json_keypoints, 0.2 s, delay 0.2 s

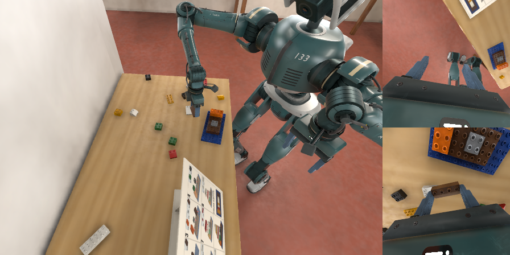R 385 -186 71, 1 -1 -100, 31 95 0, 62. L 357 298 303, 0 -1 -100, -1 -100 1, 82. Base. Camera 782 373 815, -34 -51 -79, -84 54 2
{"right": {"points": [384.4, -185.2, 191.1, 372.3, -225.1, 71.2, 397.7, -146.7, 70.9]}, "left": {"points": [356.2, 298.3, 423.5, 356.4, 246.4, 303.7, 357.2, 348.9, 303.2]}, "base": [0.0, 0.0, 0.000]}

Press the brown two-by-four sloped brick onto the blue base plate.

{"right": {"points": [390.2, -103.3, 194.7, 405.3, -137.3, 75.0, 377.0, -70.1, 74.5]}, "left": {"points": [356.2, 298.4, 423.5, 356.4, 246.5, 303.8, 357.3, 348.9, 303.2]}, "base": [0.1, 0.0, 0.000]}
